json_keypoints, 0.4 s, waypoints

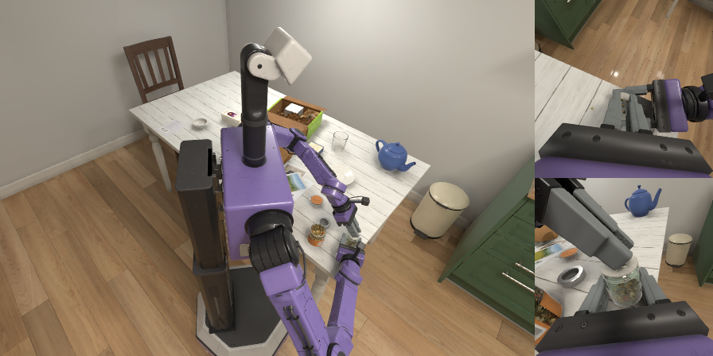R 440 -18 25, 44 85 -28, 89 -46 0, 53. L 441 -22 83, 47 -38 -80, -62 -79 1, 14. Base. Camera -16 -579 966, 13 70 -70, 99 -14 4
{"right": {"points": [387.1, -120.2, 58.0, 407.7, -1.1, 24.5, 472.3, -34.4, 24.8]}, "left": {"points": [384.8, 24.1, 178.7, 430.6, -35.1, 83.4, 451.6, -8.3, 82.9]}, "base": [0.0, 0.0, 0.000]}

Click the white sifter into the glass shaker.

{"right": {"points": [386.9, -120.1, 57.8, 412.2, -3.6, 24.3, 467.1, -31.6, 25.2]}, "left": {"points": [384.9, 23.2, 168.7, 430.7, -35.3, 73.0, 451.7, -8.6, 72.7]}, "base": [-0.2, 0.0, 0.000]}
